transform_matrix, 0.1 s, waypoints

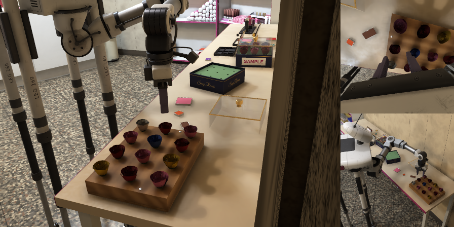R 682 -8 139, 0 0 -100, 77 -64 0, 48. Base. Camera 1292 -541 510, -66 60 -44, 69 72 -6
matrix: 0.637 0.771 0.000 0.682 0.771 -0.637 0.001 -0.008 0.001 0.000 -1.000 0.139; gripper: 0.048
base: 0.000 0.000 0.000

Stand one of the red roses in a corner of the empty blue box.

matrix: 0.639 0.769 0.005 0.678 0.769 -0.639 0.000 -0.004 0.003 0.004 -1.000 0.106
